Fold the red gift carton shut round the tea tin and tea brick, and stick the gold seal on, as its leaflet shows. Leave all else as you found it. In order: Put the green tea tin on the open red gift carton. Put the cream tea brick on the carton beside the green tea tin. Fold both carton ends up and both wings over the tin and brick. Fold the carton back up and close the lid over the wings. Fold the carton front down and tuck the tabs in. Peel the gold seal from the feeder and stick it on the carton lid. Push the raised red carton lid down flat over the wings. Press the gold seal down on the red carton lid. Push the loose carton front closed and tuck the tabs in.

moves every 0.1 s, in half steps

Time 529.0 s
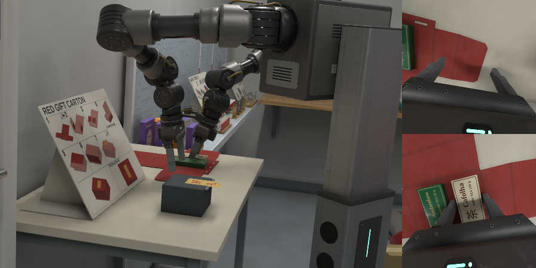C511 R504628762470595507521500598062e570534790 L493619698518598502479506402106e447517658

hold
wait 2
R502478501e497478505
R501458505500500500506
R505446528498500496500
R509450553496500495518
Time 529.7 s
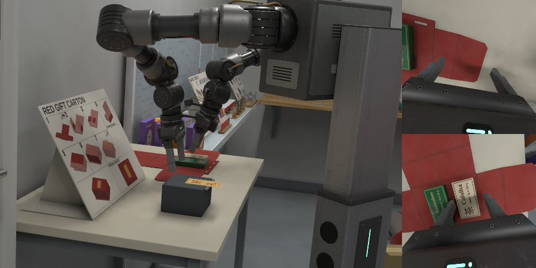C511 R505619766471596506521501598074e570528793 L493619698518598502479506402106e447517658

R513472586494500494500
R515496606492500493510
R517508614492500491500
R514510605493500492505e525490524
R509506584494500494500
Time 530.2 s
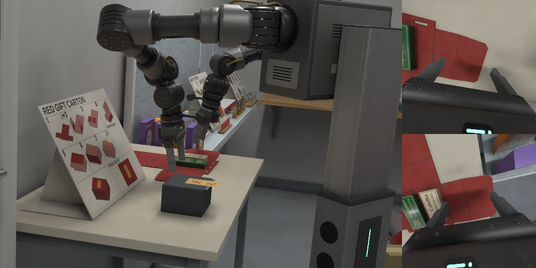C511 R509619793477597499521505598095e579524803 L493619698518598502479506402106e447517658

R503502555
R502502529499500497500
R502502513
hold
hold
hold
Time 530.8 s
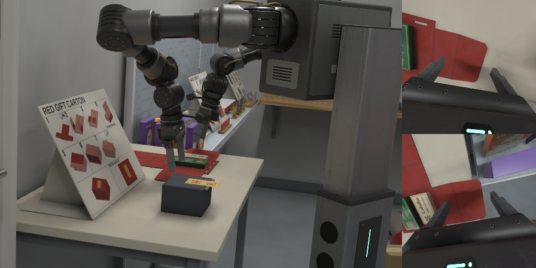C511 R509619798479598498521506598095e579524804 L493619698518598502479506402106e447516658

R500518496499500502500 L501520503
R500538496496500502500 L501540505
R500544496 L501544505
R498538496497500501500 L500536504
R500528496497500501500 L501526503
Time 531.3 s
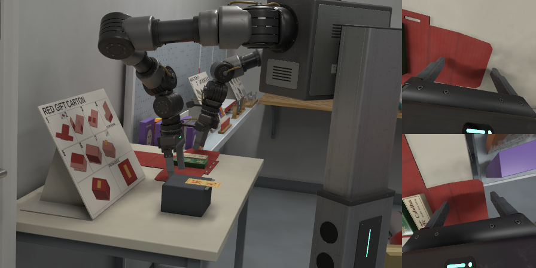C511 R509627797478597496521509597095e579530802 L493627699518598502479506402106e448522660

R500520496 L502516501
R500508493 L503506506
R499502486 L505504512
R496500484 L504502516
R497500485 L505500519
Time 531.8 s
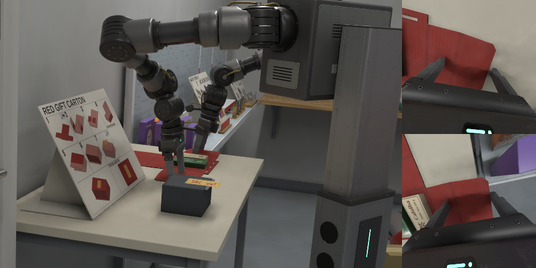C511 R509629795478597496521509597095e578532801 L494629701518598501479505402106e448524663

R500494488 L505494515
R503486490 L507488511
R511484488 L516484509
R522486482 L528484504
R532486481e524486526 L537484503
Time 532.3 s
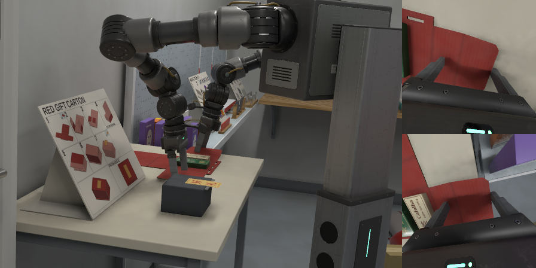C511 R512627794478597497522508597096e581531803 L496627701518598500479504402107e448523665

R539486481e530484529 L544486504
R540488479 L545486503
R539488476 L545484503
R530482476 L537478508
R522476474 L529474514
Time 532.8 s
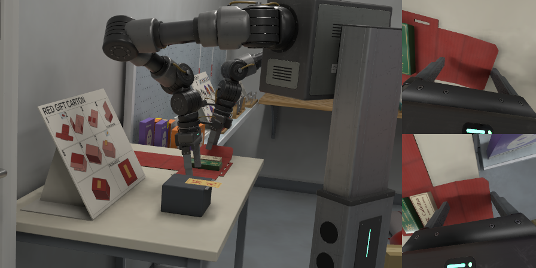C511 R522623791478597498522507597096e589527810 L507623700518598500479504402107e450523671

R509474473 L519472520e502480524
R502476473 L511474525
R497486477 L506482522
R498494483 L504490516
R499498495
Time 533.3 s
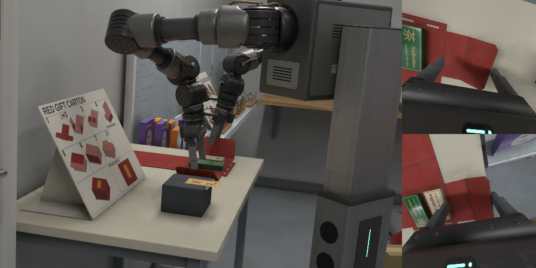C511 R522618786478597496521508597095e589524811 L509617703518598501479505402106e450519676

L501498505
L502500504503502499500
hold
hold
hold
